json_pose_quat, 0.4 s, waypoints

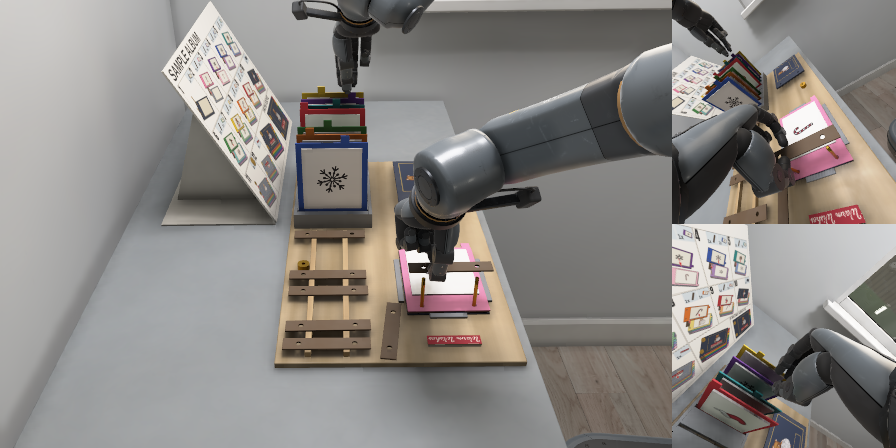R 660 -271 191, 2 -6 -100, 12 -99 6, 10, tips 17 34 124, 25 59 125, 6 60 124, -13 40 67. L 514 94 71, -1 0 -100, -30 96 0, 6, tips 17 -30 108, 25 -60 109, 6 -45 64, -14 -43 57. Base. Camera 551 816 582, 10 -84 -53, -99 -11 -1
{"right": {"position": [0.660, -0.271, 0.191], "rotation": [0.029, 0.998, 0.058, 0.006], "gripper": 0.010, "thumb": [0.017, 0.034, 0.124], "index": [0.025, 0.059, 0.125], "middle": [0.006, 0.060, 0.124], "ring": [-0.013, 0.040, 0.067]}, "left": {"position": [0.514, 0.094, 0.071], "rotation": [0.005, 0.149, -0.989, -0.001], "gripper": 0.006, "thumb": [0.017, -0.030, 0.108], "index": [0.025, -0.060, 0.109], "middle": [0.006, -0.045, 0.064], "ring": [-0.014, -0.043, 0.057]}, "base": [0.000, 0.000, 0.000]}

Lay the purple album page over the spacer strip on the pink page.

{"right": {"position": [0.659, -0.270, 0.182], "ring": [-0.013, 0.040, 0.066]}, "left": {"position": [0.514, 0.101, 0.068], "rotation": [-0.018, 0.149, -0.989, 0.002], "gripper": 0.000, "thumb": [0.019, -0.042, 0.103], "index": [0.024, -0.049, 0.103], "ring": [-0.013, -0.043, 0.056]}}
